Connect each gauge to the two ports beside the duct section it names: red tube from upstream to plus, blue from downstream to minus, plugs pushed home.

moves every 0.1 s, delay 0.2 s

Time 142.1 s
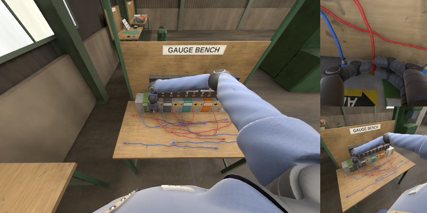C547 R485705424499596528400500496004t500485660i515510660m485514660e583580375

R499498492t500521485i500485491m500482490
R498497491
R497496493
R498496500t500521486
R498498504t500517489i500488493m500484492
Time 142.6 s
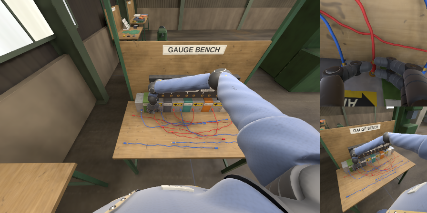C547 R485704421499596528400500497004t500485660i515510660m485514661e583578374

R499498507t500518488
R499498509t500520486i500486491m500483490
R499498511t500522484i500485490m500481489
R499498513i500484490m500480489
hold
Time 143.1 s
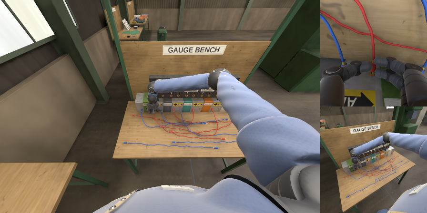C547 R485704423500596527400500497004t500485660i515510660m485514661e582579376

hold
R500498510
R500497507
R499497499500500500500
R499497491
